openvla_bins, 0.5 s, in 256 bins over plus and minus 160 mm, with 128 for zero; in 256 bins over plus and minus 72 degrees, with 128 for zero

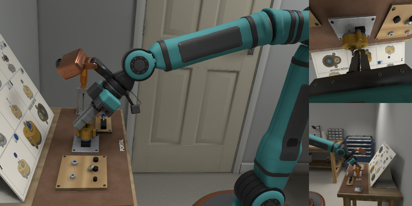R -202 55 802, -70 71 2, 36 38 -85, 4. Camera 433, 11 -92 -36

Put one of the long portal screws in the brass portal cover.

128 128 128 128 128 128 45
